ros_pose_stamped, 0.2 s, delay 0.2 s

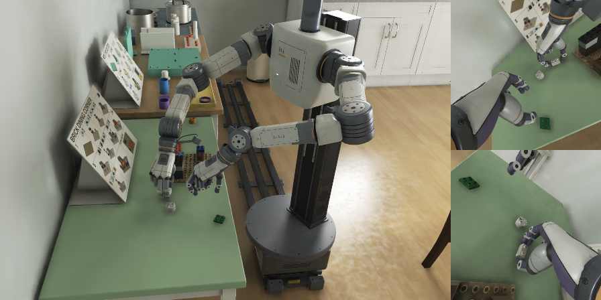R 672 28 21, 0 0 -100, 71 70 0, 41, tips 15 19 124, 24 74 125, 6 75 125, -10 40 66, -22 39 59. L 615 200 113, 0 0 -100, -89 45 0, 54, tips 15 -12 124, 23 -81 126, 7 -81 125, -10 -40 66, -22 -39 59. Base. Camera 1144 1085 918, -47 -70 -53, -84 55 3
right_pose: {position: {x: 0.6717, y: 0.0284, z: 0.0211}, orientation: {x: -0.385, y: -0.923, z: 0.002, w: 0.001}}
right_gripper: {position: 0.0405}
right_thumb: {thumb_x: 0.0154, thumb_y: 0.0188, thumb_z: 0.1243}
right_index: {index_x: 0.0240, index_y: 0.0738, index_z: 0.1252}
right_middle: {middle_x: 0.0064, middle_y: 0.0750, middle_z: 0.1248}
right_ring: {ring_x: -0.0099, ring_y: 0.0402, ring_z: 0.0658}
right_little: {little_x: -0.0216, little_y: 0.0390, little_z: 0.0594}
left_pose: {position: {x: 0.6152, y: 0.1999, z: 0.1131}, orientation: {x: -0.522, y: 0.853, z: -0.002, w: 0.000}}
left_gripper: {position: 0.0536}
left_thumb: {thumb_x: 0.0150, thumb_y: -0.0124, thumb_z: 0.1243}
left_index: {index_x: 0.0234, index_y: -0.0809, index_z: 0.1257}
left_middle: {middle_x: 0.0067, middle_y: -0.0811, middle_z: 0.1252}
left_ring: {ring_x: -0.0096, ring_y: -0.0400, ring_z: 0.0661}
left_little: {little_x: -0.0215, little_y: -0.0389, little_z: 0.0593}
base: {forward: 0.0000, left: 0.0000, turn_left: 0.000}

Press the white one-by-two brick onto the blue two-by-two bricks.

right_pose: {position: {x: 0.6713, y: 0.0285, z: 0.0195}, orientation: {x: -0.384, y: -0.923, z: 0.002, w: 0.000}}
right_gripper: {position: 0.0283}
right_thumb: {thumb_x: 0.0154, thumb_y: 0.0240, thumb_z: 0.1243}
right_index: {index_x: 0.0239, index_y: 0.0657, index_z: 0.1252}
right_middle: {middle_x: 0.0064, middle_y: 0.0685, middle_z: 0.1248}
right_ring: {ring_x: -0.0099, ring_y: 0.0402, ring_z: 0.0657}
right_little: {little_x: -0.0214, little_y: 0.0391, little_z: 0.0592}
left_pose: {position: {x: 0.6148, y: 0.1998, z: 0.1130}, orientation: {x: -0.522, y: 0.853, z: -0.002, w: 0.000}}
left_gripper: {position: 0.0538}
left_thumb: {thumb_x: 0.0151, thumb_y: -0.0119, thumb_z: 0.1244}
left_middle: {middle_x: 0.0066, middle_y: -0.0810, middle_z: 0.1258}
left_ring: {ring_x: -0.0097, ring_y: -0.0400, ring_z: 0.0662}
left_little: {little_x: -0.0214, little_y: -0.0393, little_z: 0.0592}
base: {forward: -0.0001, left: 0.0000, turn_left: 0.000}
